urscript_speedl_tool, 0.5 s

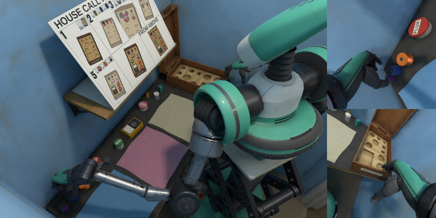R 364 798 891, 0 100 0, -71 1 70, 96, tips 15 -12 123, 21 106 124, 4 106 125, -13 107 122, -28 104 102. L -390 827 309, -29 89 -36, 77 0 -64, 35, tips 15 -12 125, 15 -81 125, 6 -44 75, -10 -40 67, -21 -39 60. Base. Camera 912, -2 76 65, 100 3 0

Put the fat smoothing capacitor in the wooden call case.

speedl(in_tool([0.000, 0.000, 0.000, 0.00, 0.00, 0.00]), a=5) # right
rq_move(0) # right
set_thumb([0.000, 0.000, 0.000]) # right
set_index([0.000, 0.000, 0.000]) # right
set_middle([0.000, 0.000, 0.000]) # right
set_ring([0.000, 0.000, 0.000]) # right
set_little([0.000, 0.000, 0.000]) # right
speedl(in_tool([0.018, -0.001, 0.035, 0.00, 0.00, 0.00]), a=5) # left
rq_move(178) # left
set_thumb([0.000, -0.013, -0.001]) # left
set_index([0.000, 0.010, -0.001]) # left
set_middle([0.001, 0.000, -0.002]) # left
set_ring([0.001, 0.000, -0.002]) # left
set_little([-0.001, 0.000, -0.002]) # left
set_base([0.000, 0.000, 0.000])
